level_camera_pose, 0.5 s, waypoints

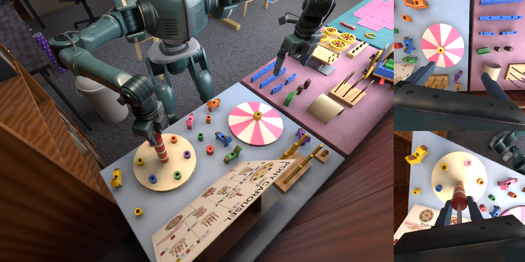R -153 550 351, 0 100 0, 29 0 96, 35. L 317 474 587, 0 100 0, 91 0 41, 110. Base. Camera 750, -3 83 56, 100 3 0
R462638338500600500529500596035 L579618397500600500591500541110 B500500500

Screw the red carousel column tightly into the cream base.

R462638338500600500529500596049
